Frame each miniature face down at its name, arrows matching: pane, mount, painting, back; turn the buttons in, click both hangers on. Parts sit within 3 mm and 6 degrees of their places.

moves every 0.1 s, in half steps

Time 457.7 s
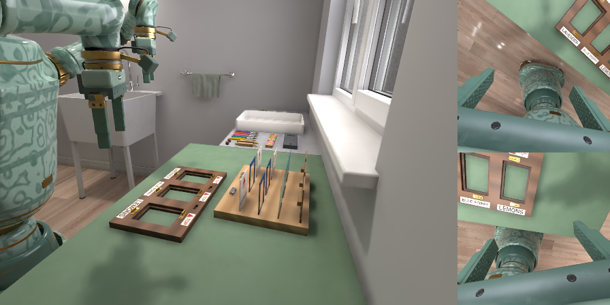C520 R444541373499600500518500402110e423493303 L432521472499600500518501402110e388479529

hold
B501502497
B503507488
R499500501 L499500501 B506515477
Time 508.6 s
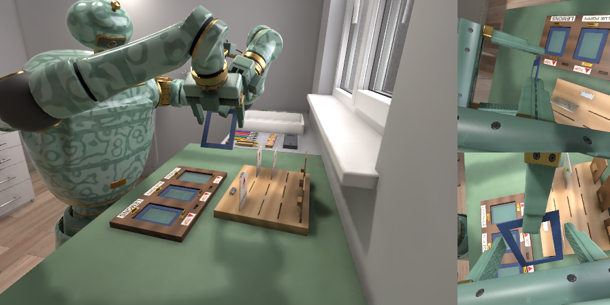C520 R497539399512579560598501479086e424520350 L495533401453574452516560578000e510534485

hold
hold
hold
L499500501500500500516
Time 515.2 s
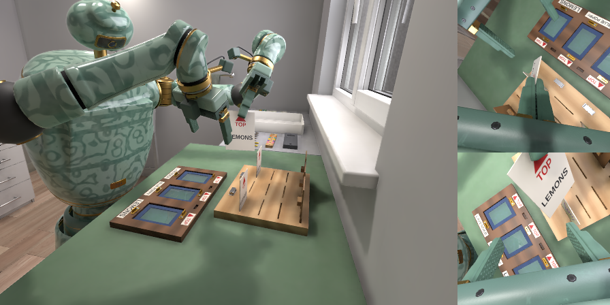C520 R491547399518587547583512445091e419523344 L507537412466579449478546586000e512534498

R511452451510458480500 L450484453479548487500
R509458457510464482500 L455486460482542490500
R507466468508472485500 L466488470485532492500
R504478480504482490500 L478492480491520495500
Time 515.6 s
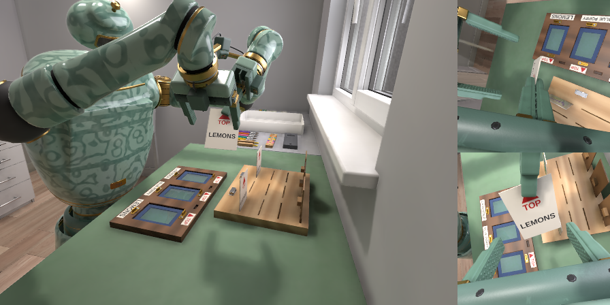C520 R493537388515580559596502473091e420523346 L497534403455575452511558580000e511535486

R502488491501492496500 L488496492
L496496499499502499500
hold
hold
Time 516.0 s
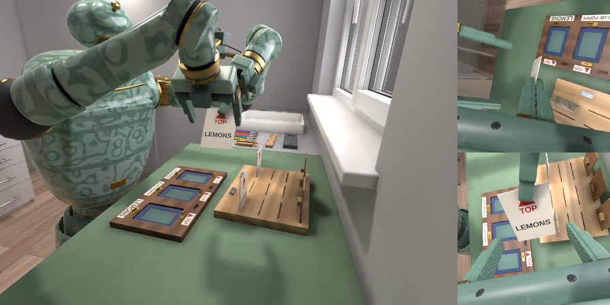C520 R494535386513578561598500478091e421522347 L495533401454575452518560578000e510535485

R501504514
R503508530500500500496
R505512542
R507512546497500500500
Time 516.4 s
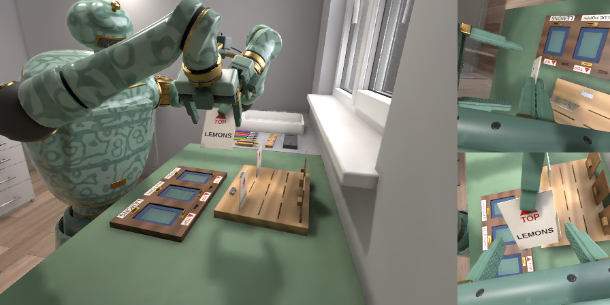C520 R495537392513578561598500478087e423523348 L495533401454575452517560578000e510535485

R507510541
R503508532
R501504517
R500500506501500499486
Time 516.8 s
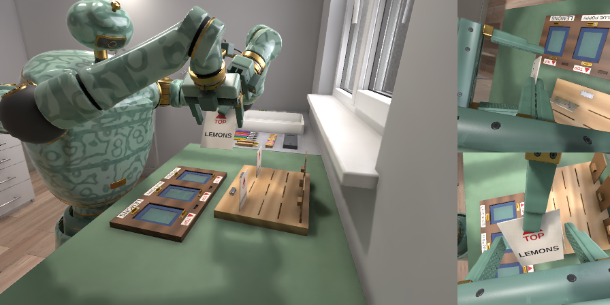C520 R496539399513579559598500478087e425524350 L495533401454575452517560578000e510535485

hold
hold
hold
R497498500500500500497 L500500500500500500516
